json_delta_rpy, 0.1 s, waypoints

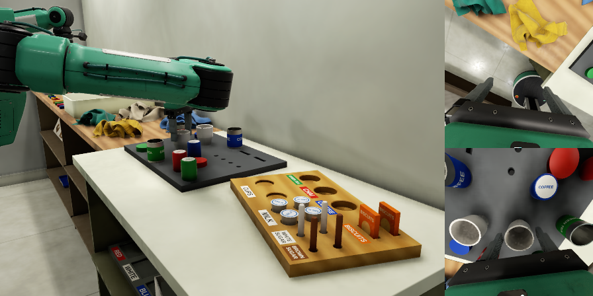R 605 -183 72, 1 0 -100, -98 -19 -1, 72. L 517 288 241, 0 0 -100, 0 -100 0, 110. Base. Camera -272 -1045 378, 75 60 -28, 62 -79 -2

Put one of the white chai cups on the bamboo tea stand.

{"right": {"position": {"x": -0.5, "y": 0.1, "z": 0.1}, "rotation": {"roll": -0.1, "pitch": 0.0, "yaw": 0.3}, "grip": 0.48}, "left": {"position": {"x": 0.5, "y": 0.3, "z": -0.3}, "rotation": {"roll": 0.0, "pitch": -0.1, "yaw": 0.0}}, "base": {"forward": -0.3, "left": -0.3, "turn_left": 0.0}}
